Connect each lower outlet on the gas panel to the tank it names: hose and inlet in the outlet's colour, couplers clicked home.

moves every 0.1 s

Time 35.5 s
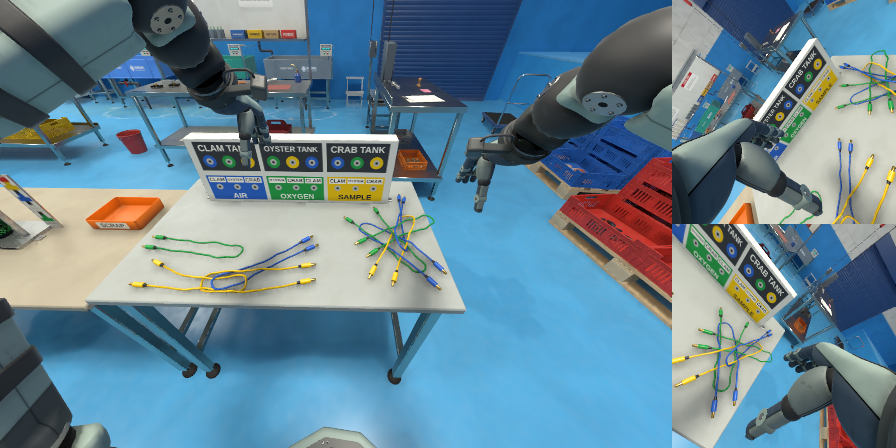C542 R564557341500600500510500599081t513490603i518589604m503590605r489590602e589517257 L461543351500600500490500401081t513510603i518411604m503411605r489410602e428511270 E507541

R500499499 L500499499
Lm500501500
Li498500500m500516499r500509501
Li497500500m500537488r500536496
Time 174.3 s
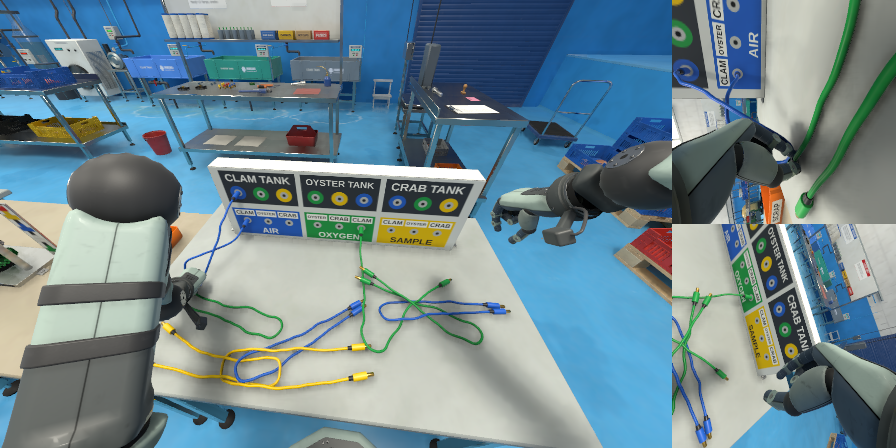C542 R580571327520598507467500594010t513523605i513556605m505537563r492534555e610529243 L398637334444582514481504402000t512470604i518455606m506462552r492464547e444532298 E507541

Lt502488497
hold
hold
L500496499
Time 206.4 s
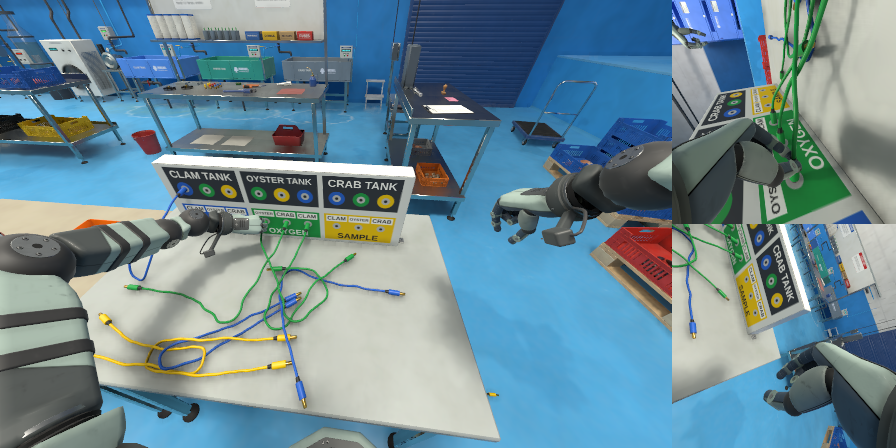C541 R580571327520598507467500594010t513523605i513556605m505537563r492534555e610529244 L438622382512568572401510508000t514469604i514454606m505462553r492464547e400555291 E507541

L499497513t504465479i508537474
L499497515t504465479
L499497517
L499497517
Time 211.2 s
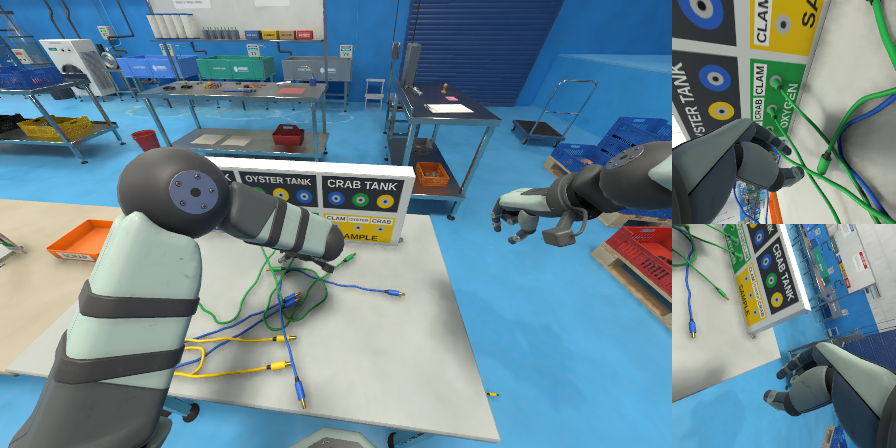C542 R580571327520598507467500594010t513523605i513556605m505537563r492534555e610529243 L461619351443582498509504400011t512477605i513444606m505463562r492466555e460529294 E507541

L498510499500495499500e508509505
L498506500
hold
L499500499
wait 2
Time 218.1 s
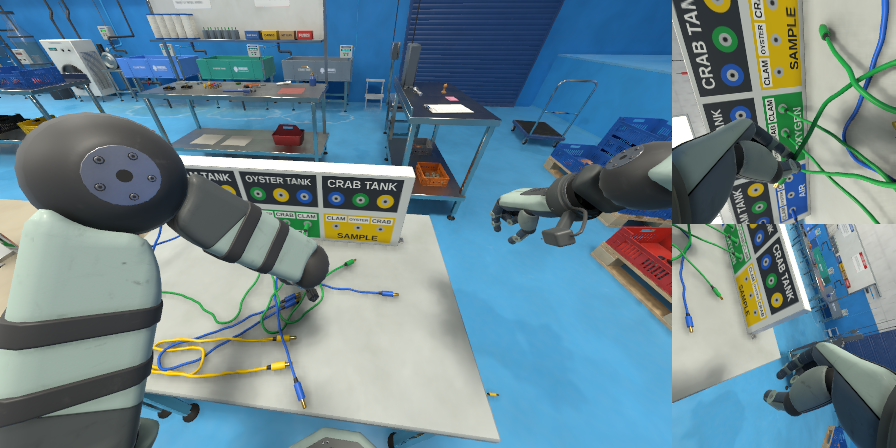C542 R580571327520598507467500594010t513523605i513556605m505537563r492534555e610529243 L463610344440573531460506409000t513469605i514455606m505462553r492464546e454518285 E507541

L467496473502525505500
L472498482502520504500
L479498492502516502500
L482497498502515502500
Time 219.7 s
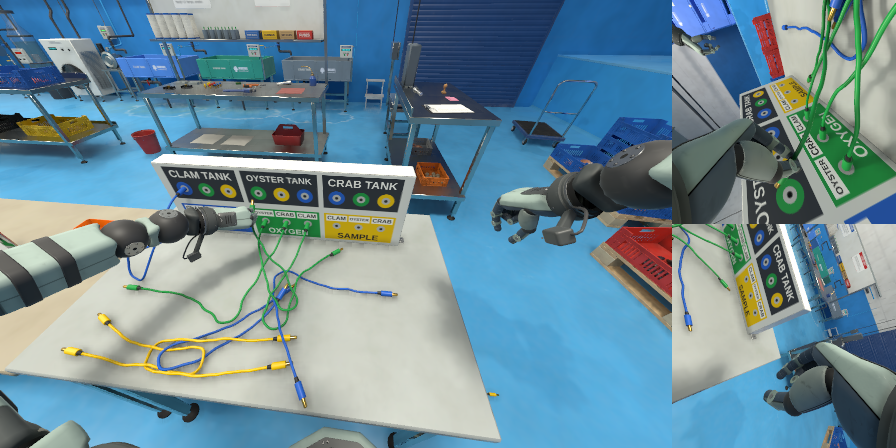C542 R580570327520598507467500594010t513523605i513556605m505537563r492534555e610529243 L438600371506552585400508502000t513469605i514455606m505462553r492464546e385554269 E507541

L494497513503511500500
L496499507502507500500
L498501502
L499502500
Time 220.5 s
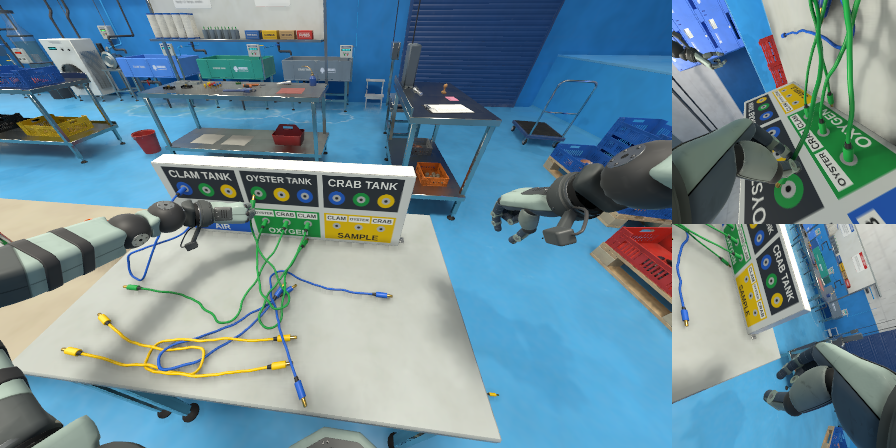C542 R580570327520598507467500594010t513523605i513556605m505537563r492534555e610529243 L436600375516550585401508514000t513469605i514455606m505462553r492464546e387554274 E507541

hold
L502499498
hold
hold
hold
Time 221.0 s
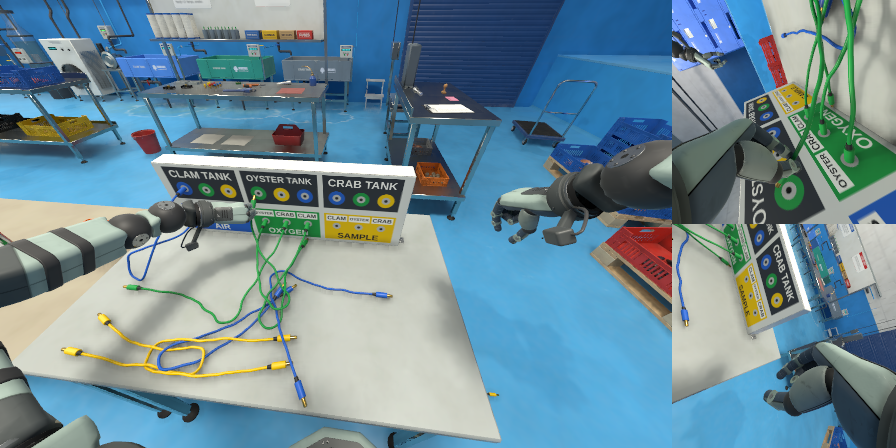C542 R580570327520598507467500594010t513523605i513556605m505537563r492534555e610529243 L436600375516550585401508513000t513469605i514455606m505462553r492464546e387554274 E507541

L501500501499501500500
L501501504498500500500
L501501508496500501500
L501502509495500501500
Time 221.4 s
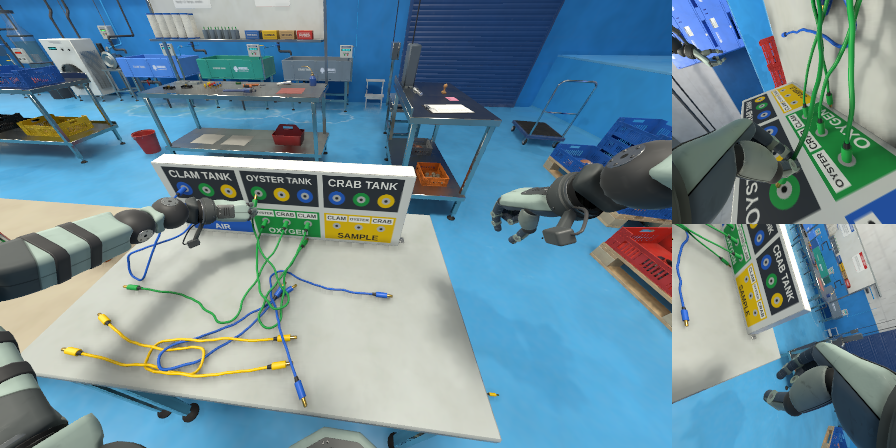C542 R580570327520598507467500594010t513523605i513556605m505537563r492534555e610529243 L437601377516553583401508514000t513469605i514455606m505462553r492464546e389553276 E507541

L501502508
L501501504498500500500
L501499501
hold
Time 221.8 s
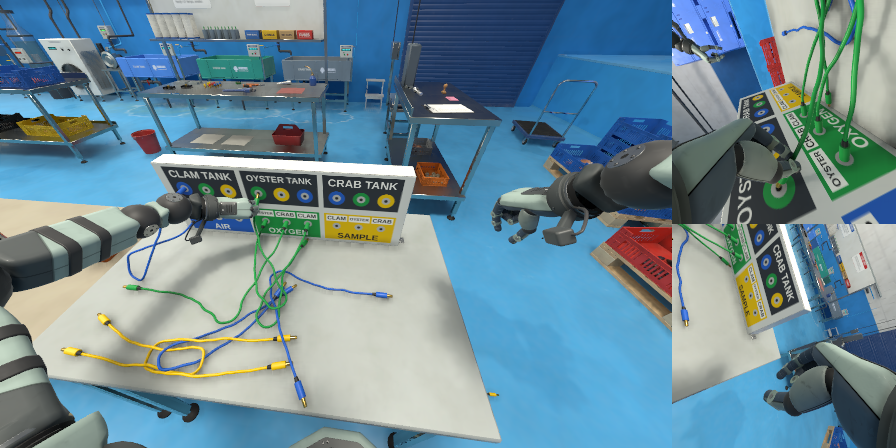C542 R580570327520598507467500594010t513523605i513556605m505537563r492534555e610529243 L437602379516556581401508513000t513469605i514455606m505462553r492464546e391553279 E507541

L500499499
hold
hold
L500499500
L501499502
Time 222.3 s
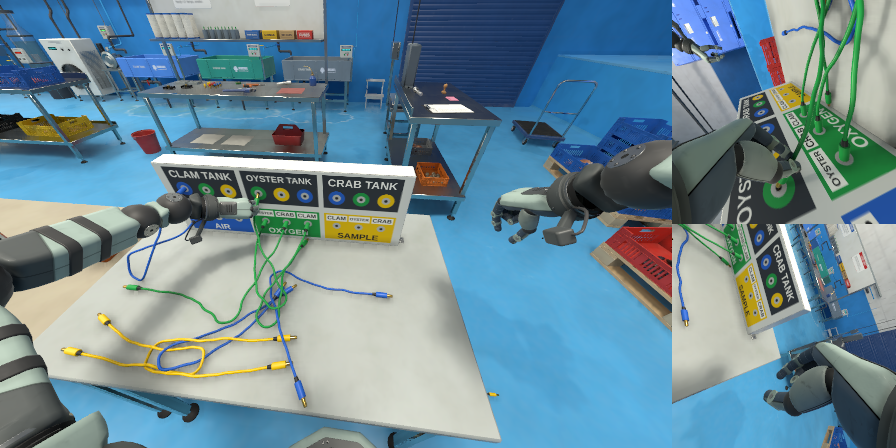C542 R580570327520598507467500594010t513523605i513556605m505537563r492534555e610529243 L437602380516556581401508513000t513469605i514455606m505462553r492464546e391553279 E507541

L501499504
L501498504499499500500
L501496502497499501500
L501493500496499501500
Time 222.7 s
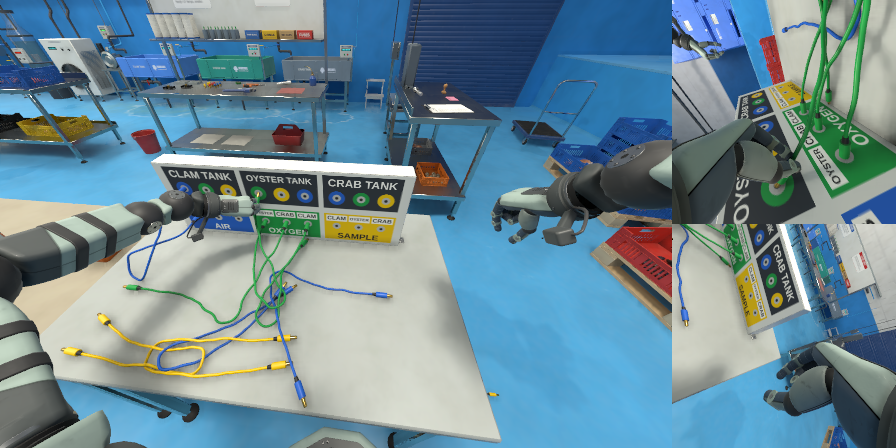C542 R580570327520598507467500594010t513523605i513556605m505537563r492534555e610529243 L437602381515558580401508512000t513469605i514455606m505462553r492464546e393552281 E507541

L500490499495499501500
L500489499495498501500
L501488500495498501500
L501488500495498500500
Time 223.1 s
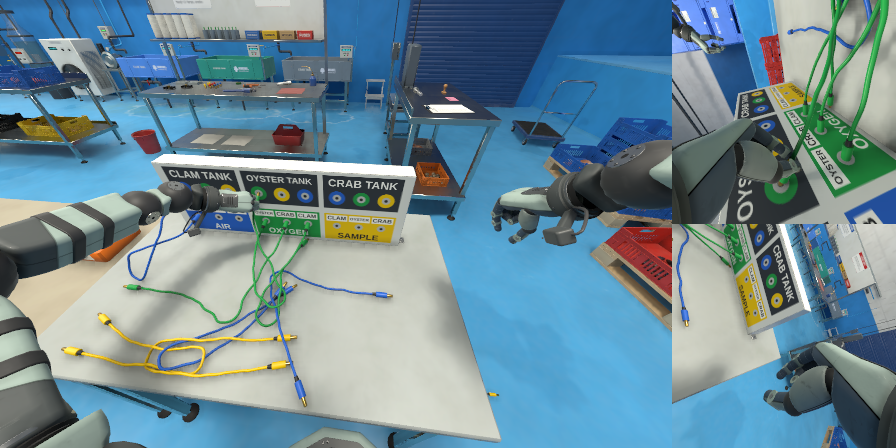C542 R580570327520598507467500594010t513523605i513556605m505537563r492534555e610529243 L437599381513565575401508510000t513469605i514455606m505462553r492464546e394549281 E507541

L501487501495498500500
L501487501495498501500
L501488502495499501500
L501491502497499501500
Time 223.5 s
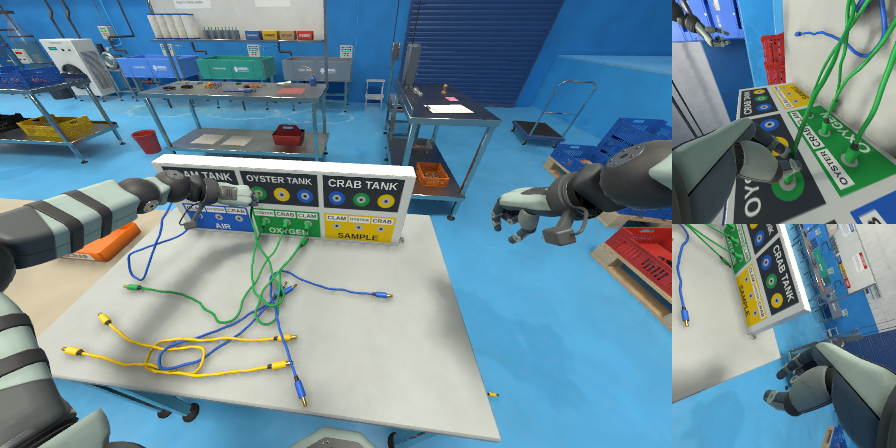C542 R580570327520598507467500594010t513523605i513556605m505537563r492534555e610529243 L437595380511571570401508507000t514469605i514455606m505462553r492464546e396546282 E507541

L501494502
hold
hold
hold
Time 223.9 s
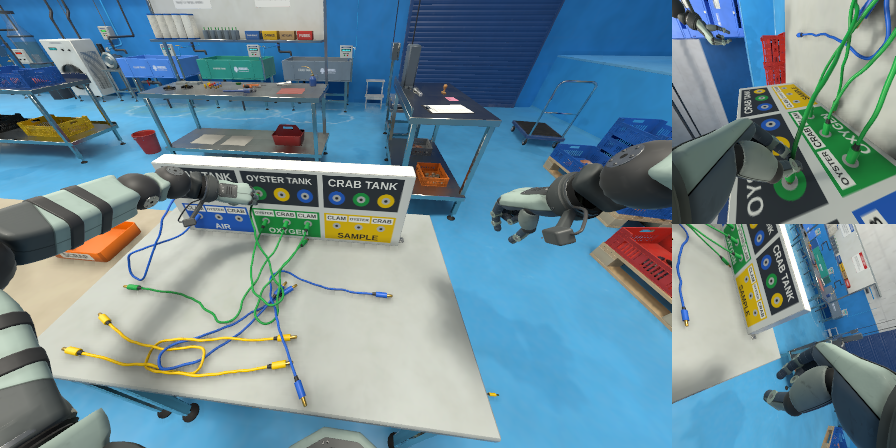C542 R580570327520598507467500594010t513523605i513556605m505537563r492534555e610529243 L437595380510572568400508506000t514469605i514455606m505462553r492464546e397545282 E507541

hold
hold
hold
hold
L500497503
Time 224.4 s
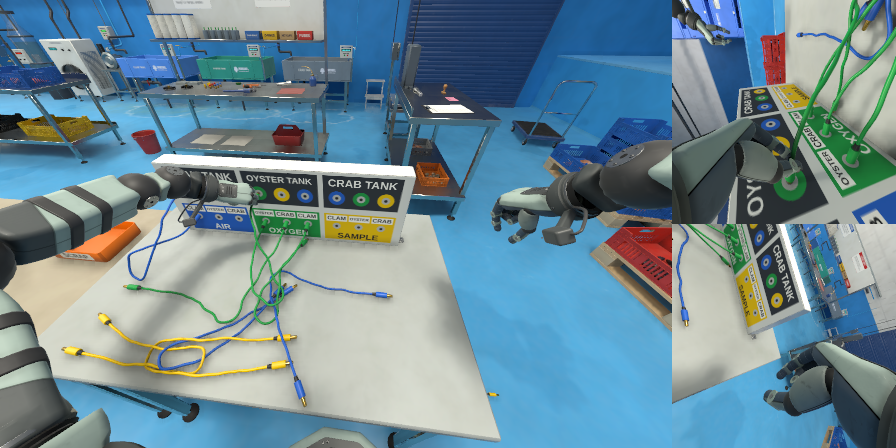C542 R580570327520598507467500594010t513523605i513556605m505537563r492534555e610529243 L437595380510572568400508506000t514469605i514456606m505462553r492464546e397545282 E507541

L500497504
L501496505
L501496506
L501496508
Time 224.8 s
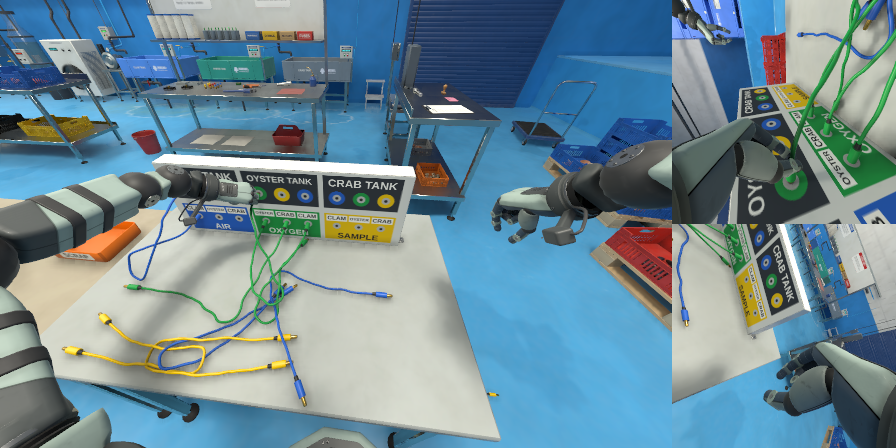C541 R580570327520598507467500594010t513523605i513556605m505537563r492534555e610529244 L438594381510572569400508506000t514469605i514456606m505462553r492464546e398545283 E507541

L501498507
L500497507
L499497508
hold
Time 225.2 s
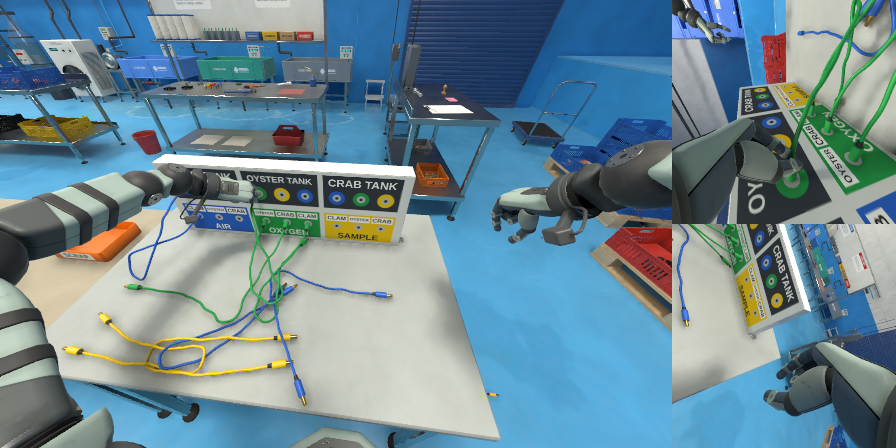C541 R580570327520598507467500594010t513523605i513556605m505537563r492534555e610529244 L438594382510572568401508507000t515469605i514456606m505462553r492464546e399546285 E507541

L500498507
L500498507
hold
hold
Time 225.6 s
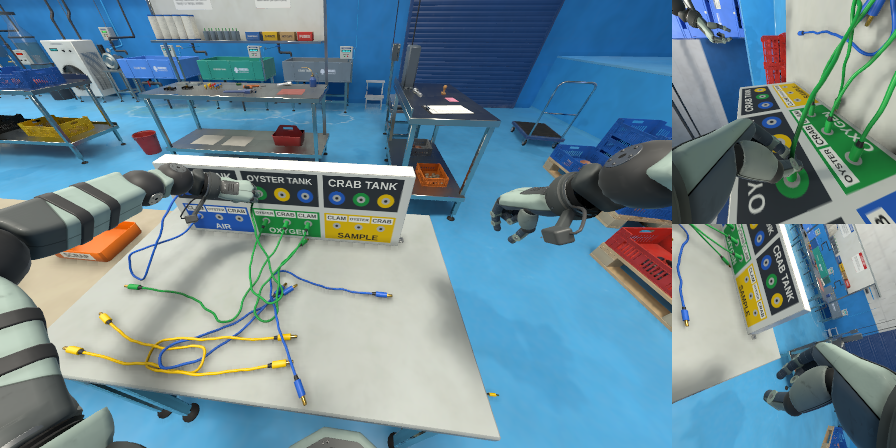C541 R580570327520598507467500594010t513523605i513556605m505537563r492534555e610529244 L438594383510573568401508507000t515469605i514456606m505462553r492464546e399546285 E507541

L499498508t501470486i505527485
L499498510t502467483i506530482
L499498512
L499498514i506531481
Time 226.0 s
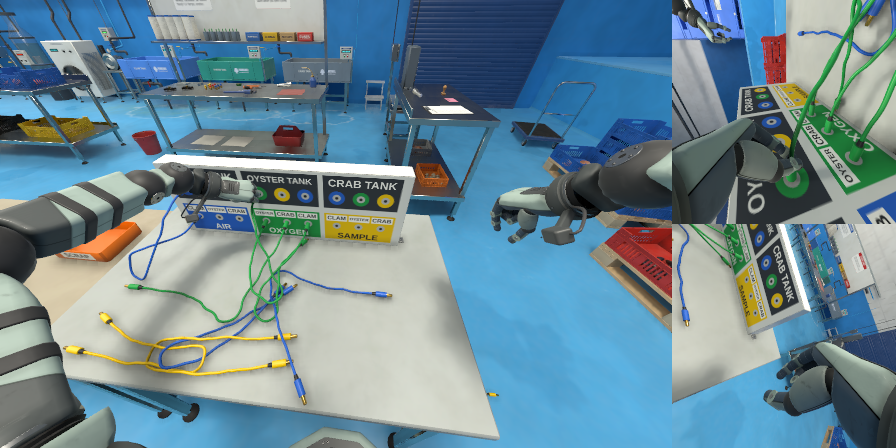C541 R580570327520598507467500594010t513523605i513556605m505537563r492534555e610529245 L438594384511573568401508507000t516468605i515457606m505462553r492464546e399546286 E507541

L499499515t501468483
L499499516
hold
hold
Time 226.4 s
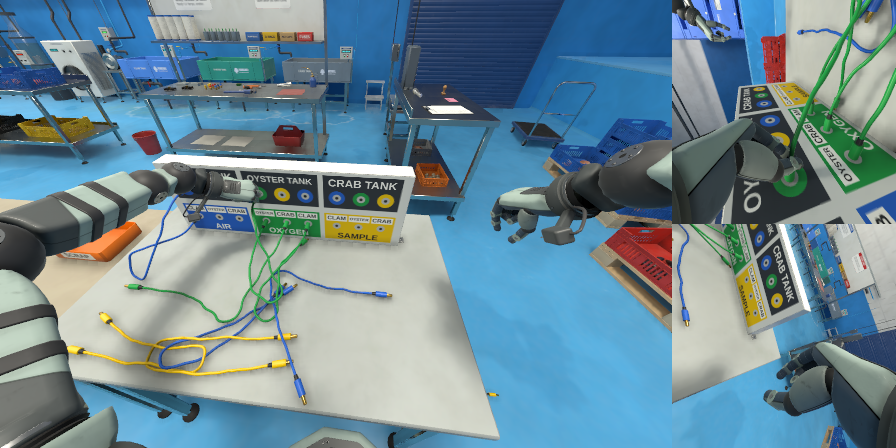C541 R580570327520598507467500594010t513523605i513556605m505537563r492534555e610529245 L438595385511573567401508507000t517468605i515458605m505462553r492464546e400547288 E507541

hold
hold
Re502503503
Re504506505
Ri500501500e505508506
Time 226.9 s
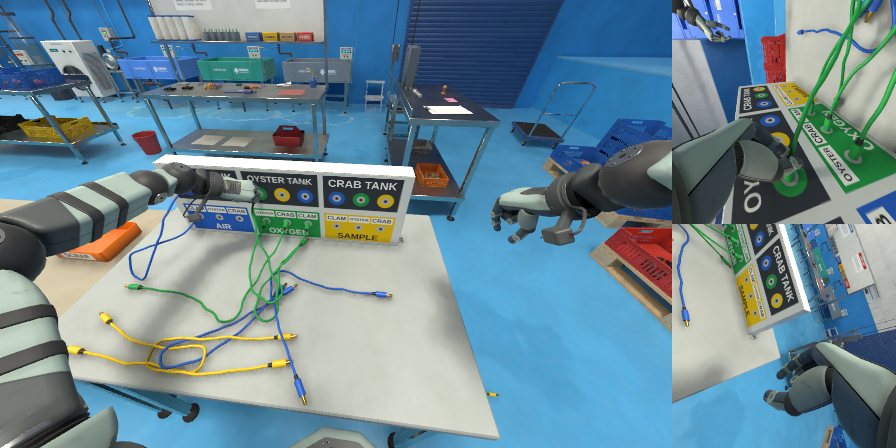C541 R580570327520598507467500594010t513523605i513556605m505537563r492534555e611531246 L438595385511573567401508507000t517468605i515458605m505462553r492464546e400547288 E507541

R498501503500499500500t500502500i499500500 L498495507t500472486i504525485m500500501r500500501
R495502504500497499500t500507499i500495499m500500499r500500499 L499495500t497487494i501509495m500501504r500501504
R488503505501494498500t500501500i500499500r500500501 L499495498t496504499i499492500m500501506
R480503505502490496500t500498500 Lt496509500i498487500m500502507r500503506
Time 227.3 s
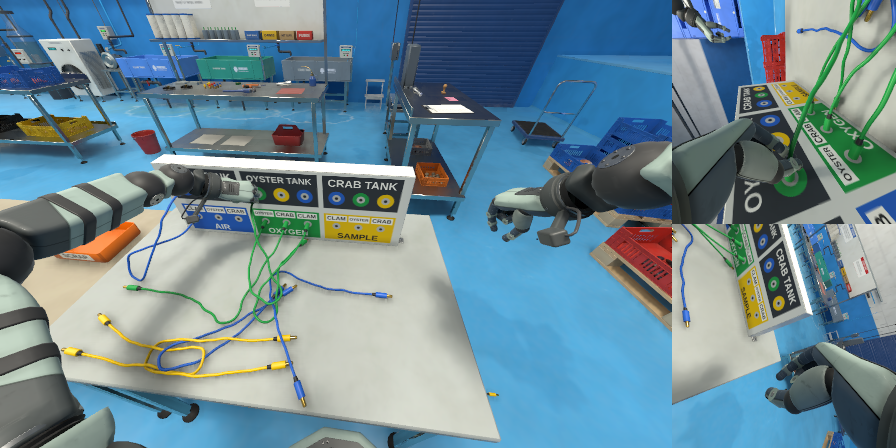C542 R578571328521597508463500593005t513527604i513553605m505536562r492534555e611531246 L438595383510572568401508506000t516469604i515456605m505463556r492465550e399546284 E507541

R471504507503487495500r500500501 Lt497510500i498486500m500500506r500501506
R462506511504484495500t500498500m500500501 Lt496509500i497487500m500500504
R454508515504484495500e484495525 L500497498i499496500
R449509517504485495500e478492528 L500496499t499500500i500501500
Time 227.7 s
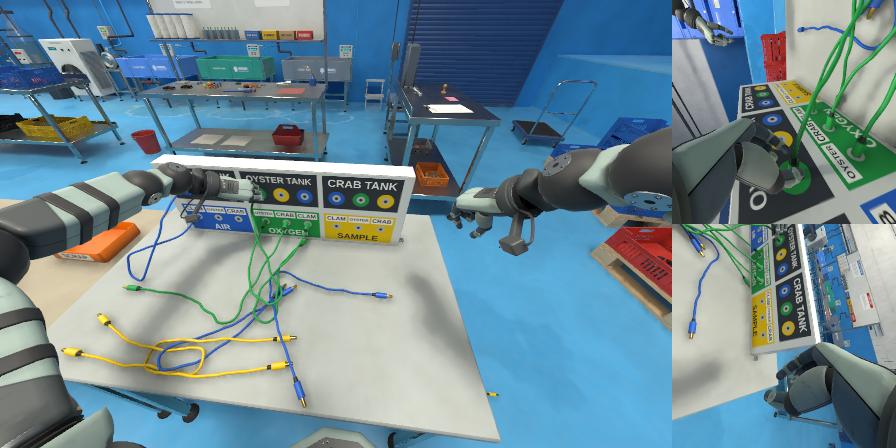C542 R563574333526595518444499583009t513524604i513555605m505536562r492534556e606528253 L438593383510571569400508506014t512479604i512442605m505463562r492466555e399545284 E507541

R445510518504486496500e472489529 L500491499499498500500t501498500
R445509518504488497500 L500485498498496500500
R445509518504489498500 L501480495496493500500
R446510518504490498500 L502478492495489501500
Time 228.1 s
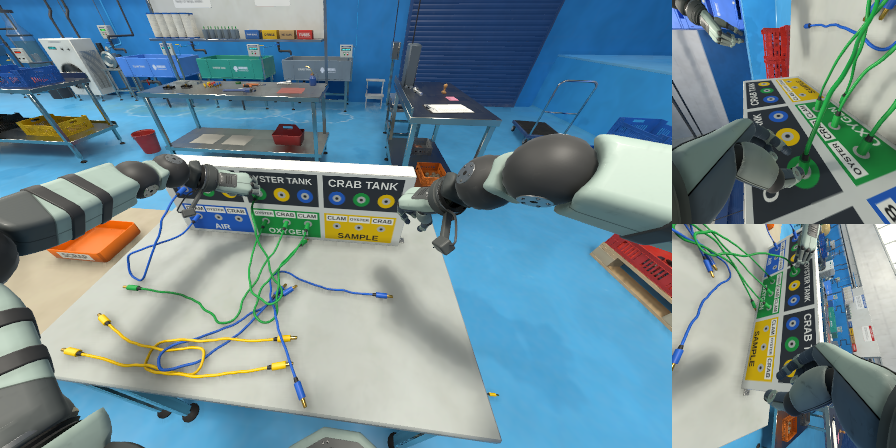C542 R539578341527592528430499571009t513524604i513555605m505536563r492534556e593524265 L438588382506574567400508500011t513477604i513444605m505464562r492466555e400542282 E507541

R447510519503491498500 L503478487493486501500
R446509519503491498500 L504479481491483500500
R445509519503491498500e458506529 L504483476490481500500
R446509518504492499500 L504488472490480499500
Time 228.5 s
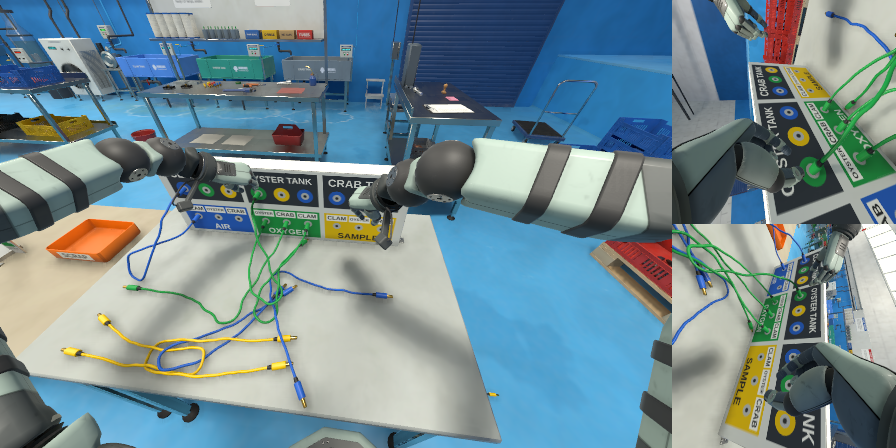C542 R515582350526590535421499561009t513524604i513555605m505536563r492534556e575524276 L438580375491581557403507476011t513477604i513444605m505464562r492466555e400533275 E507541

R446510519504493499500 L504490469490480498500e498487483
R445509519503492499500 L504490468490481498500e499489484
R445509519503492499500 L504490468490481497500
R446509519503493499500 L504491469490481496500
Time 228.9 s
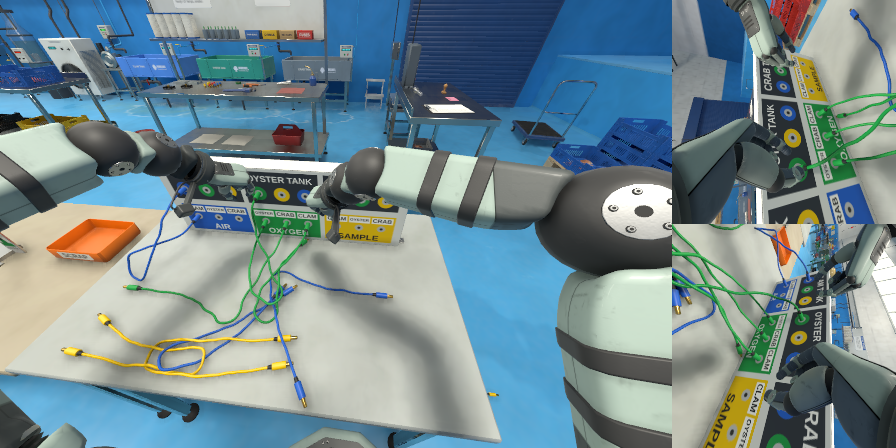C542 R491586359523588542414498552009t513524604i513555605m505536563r492534556e554529285 L440577362480589541415505448011t513477604i513444605m505464562r492466555e400528267 E507541

R449510518503494499500 L504491469491481496500e501492488
R451512517503494500500e452530511 L504491468491481495500e497498492
R458516514504494500500e459532509 L503491469491481494500e495502495
R467521511503494500500e468531507 L503492472492482494500e496502496
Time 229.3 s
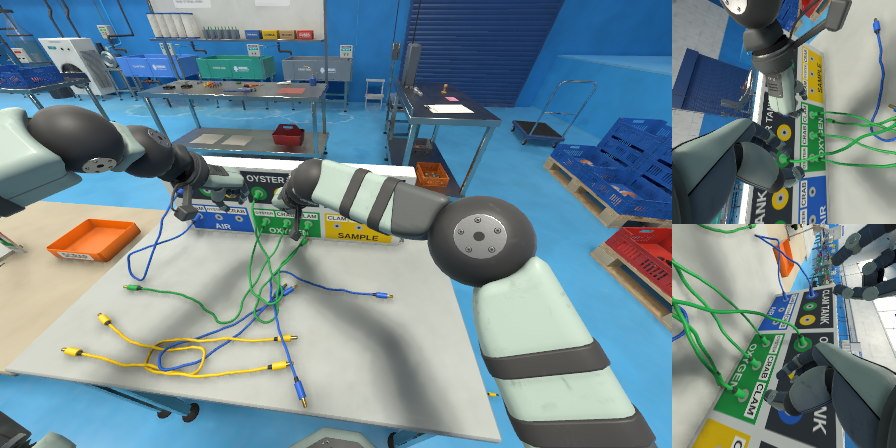C542 R470592366520586547410498544009t513524604i513555605m505536563r492534556e534540289 L441573348479595523433503426011t513477604i513444605m505464562r492466555e398526262 E507541

R479527507503495500500e481530508 L503493475494485495500e497502498
R489533504503495500500e493527509 L503494480495488496500e497503500
R497538501502496500500e500524510 L503495486496492497500e498504503
R500540499502496500500 L502497491498495499500e499504504
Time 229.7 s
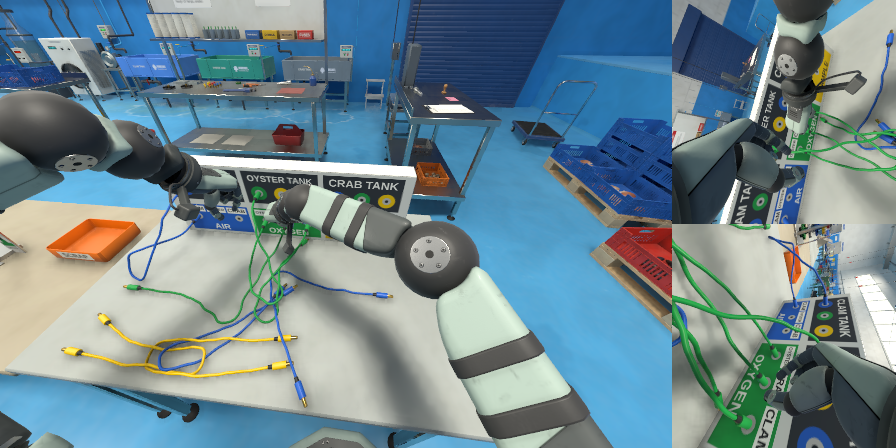C542 R464606369518584551407497537009t513524604i513555605m505536563r492534556e530551292 L442571340482598512447501415011t513477604i513444605m505464562r492466555e397528261 E507541

R501539498502496500500 L501499495
R501537498502497500500
R502530498501498500500
R501524498501498500500
